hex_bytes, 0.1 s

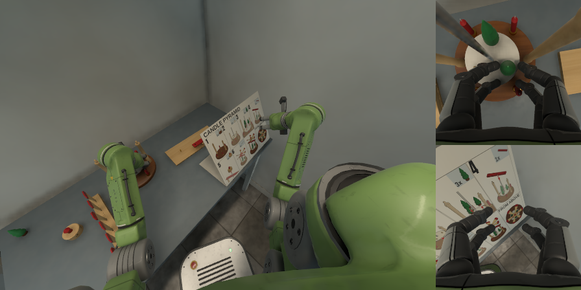R 241 462 511, -9 71 70, 99 0 14, 51, tips 18 -34 147, 18 34 147, -18 34 147, -18 -34 147. L -383 600 360, -25 88 40, 84 0 54, 29, tips 19 23 147, 18 -22 146, -18 -22 146, -18 22 146. Base. Camera 676, 0 78 63, 100 0 0

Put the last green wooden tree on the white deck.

8008008008008008009728008008008008008008008008008008008008047E7767800800800C5C80080080080080080080080080080080F7FE800800800
